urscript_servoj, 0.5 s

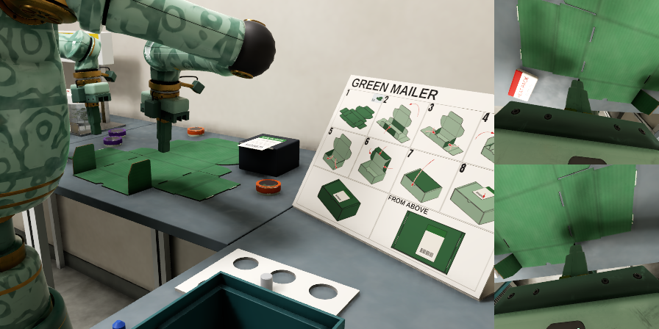R joints 70 40 -88 119 97 -97 112, 363 -122 100, 1 11 -99, -6 -99 -11, 0. L joints 72 43 -89 115 101 -94 97, 382 149 99, -2 -11 -99, -6 -99 11, 0. Torso joints 407. Base. Camera -390 -905 392, 77 56 -30, 59 -81 -1
servoj([1.2185, 0.7042, -1.5356, 2.0765, 1.6967, -1.6855, 1.9489]) # right
rq_move(255) # right
servoj([1.2608, 0.7586, -1.5546, 2.0091, 1.7553, -1.6398, 1.6856]) # left
rq_move(255) # left
set_torso([0.407])
set_base([0.000, 0.000, 0.0000])

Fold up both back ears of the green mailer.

servoj([1.1884, 0.6843, -1.4511, 1.6142, 1.7370, -1.6035, 1.4665]) # right
servoj([1.2343, 0.6404, -1.4788, 1.4670, 1.7908, -1.5911, 1.2328]) # left
set_base([0.000, 0.000, 0.0001])
